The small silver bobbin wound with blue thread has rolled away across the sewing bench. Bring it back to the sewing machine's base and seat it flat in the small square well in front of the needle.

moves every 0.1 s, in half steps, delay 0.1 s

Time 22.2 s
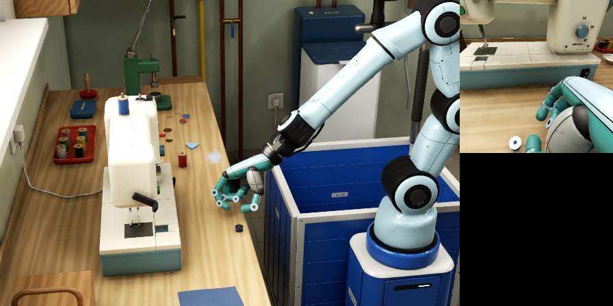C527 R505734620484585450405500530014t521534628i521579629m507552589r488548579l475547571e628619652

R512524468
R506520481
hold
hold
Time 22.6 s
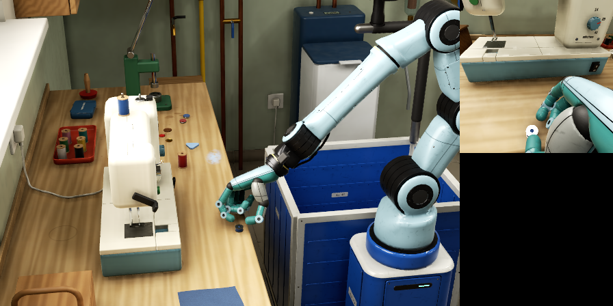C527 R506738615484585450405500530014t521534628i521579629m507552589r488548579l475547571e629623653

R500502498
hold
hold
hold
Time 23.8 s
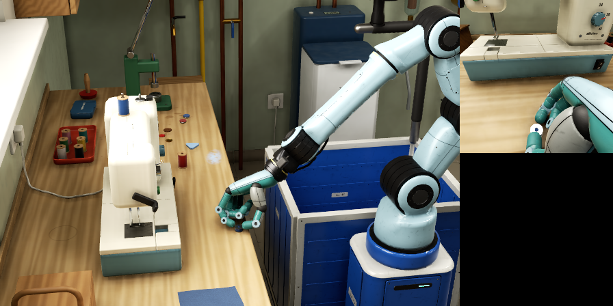C527 R505739613484585449405500530006t521538628i522572630m507552589r488548578l475547571e629626653

Rt500502500i500495500
Rt500499499i500499499
Rt500502498i500497498m500500498r500500499l500500499
Rt501504497i501496497m500500496r500500496l500500497
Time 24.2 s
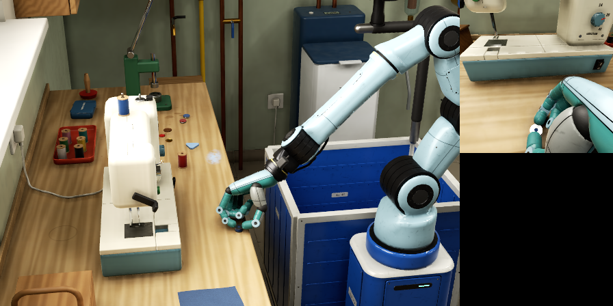C527 R505739613484585449405500530005t521538628i522570629m507552588r488548578l475547570e629626653

Rt501505498i501495498
Rt501507498i501494498m500500496r500500496l501501497
Rm500500496r500500497l501501497
Rm500500496r500500497l501501497
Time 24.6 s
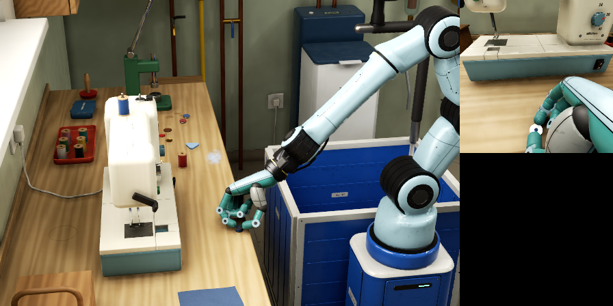C527 R505739613484585449405500530005t521538628i522570630m508552583r488548573l475548566e629626653

Ri501493497m500500496r500501497l500500497
Rm500500496r500501497l500500497
Rm500500496r500501497
Rr499501497l500501498
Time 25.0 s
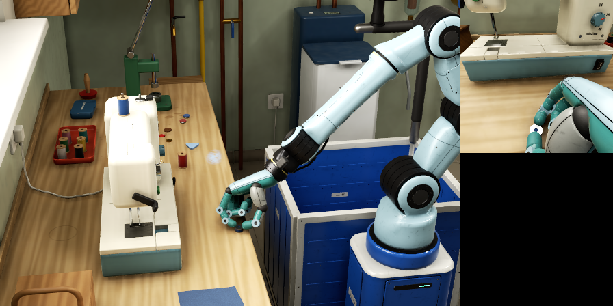C527 R505739613484585449405500530005t521538628i522570630m508552577r489549569l475548562e629626653

R500496500t500506497i501494497m500501498
R498488500i501495497r499502498l500501499
R497474497500504500500t501505498m500502499l500501499
R493460494500512500500t501505498m500501499r500502499
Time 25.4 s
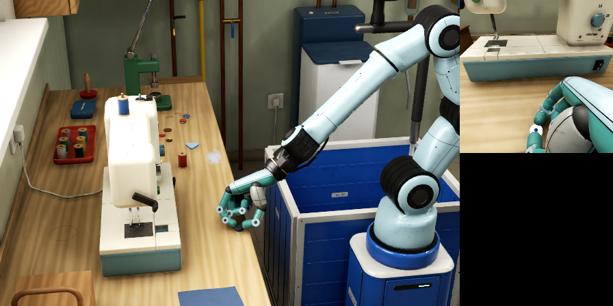C527 R505738613483585449405500531006t520538628i522570630m508553575r488550567l474549561e629624653

R485446486500522500500
R474436478500532500500i501496498
R463432467500538500500m500500501r500500501l501500501
R454434461500540500500
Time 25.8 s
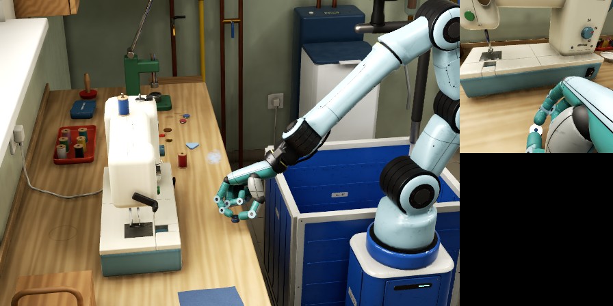C527 R501728610476585452411500545006t521538628i522570630m508554575r488551567l474550561e629620654

R447442455500542498500e459494491
R442450450500542498500e443500479
R437460446500544500500
R433468443500544500500
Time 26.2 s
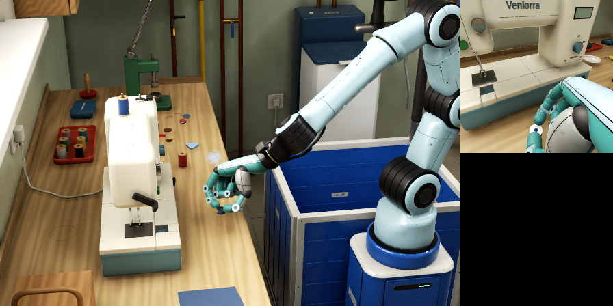C527 R492719603466585460424500566006t521538628i522570630m508554576r488551568l474550561e621619651

R431476443500542500500
R429482442500542500500
R431488445500540500500
R436494450500536500500
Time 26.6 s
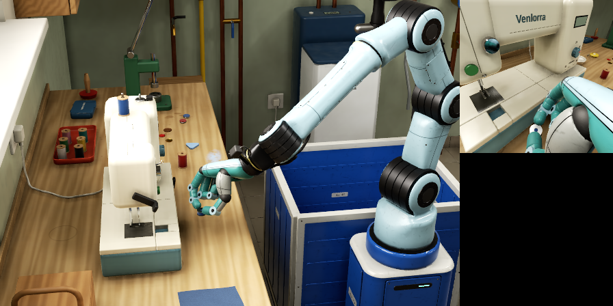C527 R480715594457585469443501582006t521538628i522570630m508554576r488551568l474550561e606620642

R445500461500528500500
R455502471502518500500
R467502482
hold
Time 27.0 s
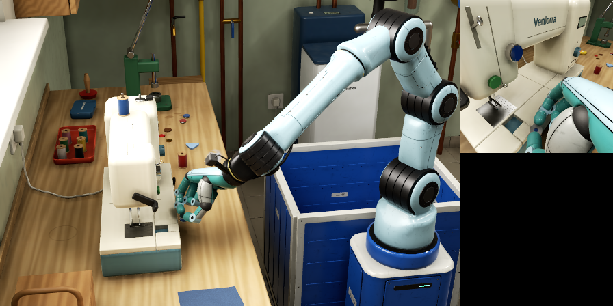C527 R471715589454585476454500589006t521538628i522570630m508554576r488551568l474550561e596622633

R493502496500500502500
hold
hold
hold
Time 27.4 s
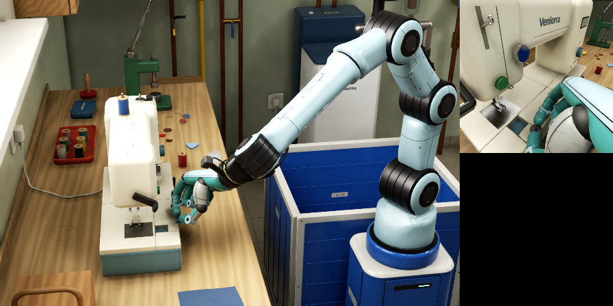C527 R470716588453585476454500589006t521538628i522570630m508554576r488551568l474550561e595623633

R486500497
R472500496
R456502494
R452506493
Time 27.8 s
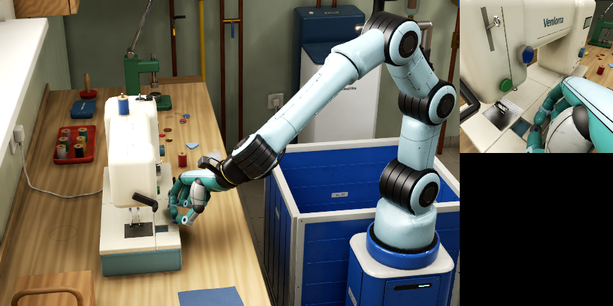C527 R467716587453585476454500589006t521538628i522570630m508554576r488551568l474550561e592623631

R456510494
R466514494
R478516497
R488516497
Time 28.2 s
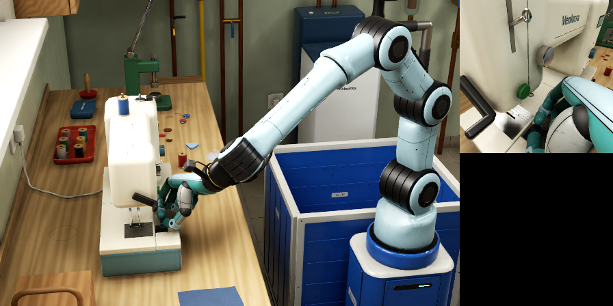C527 R461718587453585476454500589006t521538628i522570630m508554576r488551568l474550561e587625629

R494516499
R498514500
R500512500
hold
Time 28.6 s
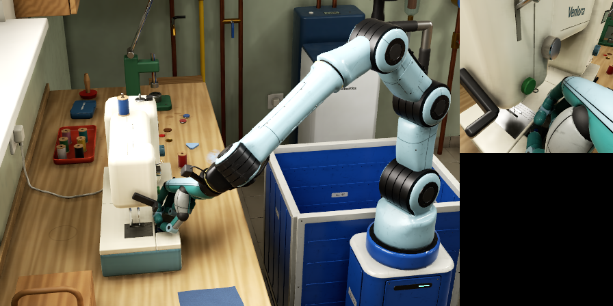C527 R460720586453585476454500589006t521538628i522570630m508554576r488551568l474550561e586626628

hold
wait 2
Rt500502499i500498499
Rt499500500i500499500
Rt500499500i500501500
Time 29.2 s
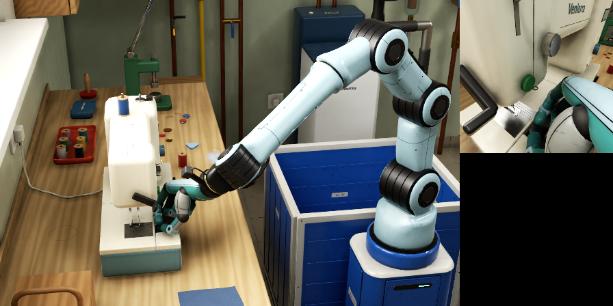C527 R460721586453585476454500589006t520538628i522570630m508554576r488551568l474550561e586626628

hold
Rt501498500i500502500m500500501r500500501
Rt500497500i499506500m500499506r500497504l501497503
Rt500498500i499505500m500500507r500499503l500499503
